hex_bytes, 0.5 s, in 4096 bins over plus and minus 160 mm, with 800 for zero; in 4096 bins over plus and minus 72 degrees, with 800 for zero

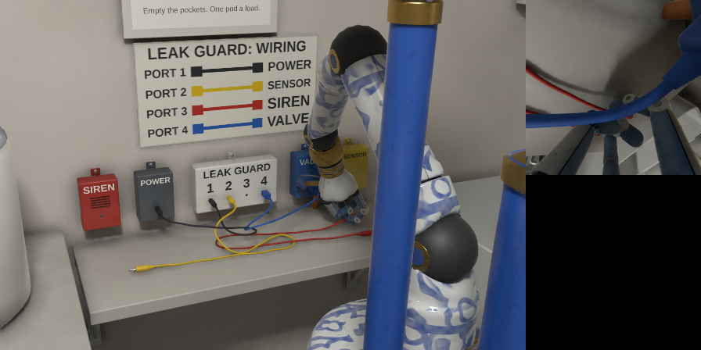R 210 602 1309, 32 92 21, 77 -38 50, 14, tips 0 28 103, 7 -1 130, -9 -1 130. Camera 613, 0 35 94, 100 -1 0

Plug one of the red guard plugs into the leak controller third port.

8BC75C33D83A8EE5A1E8A800800800800800800800800800
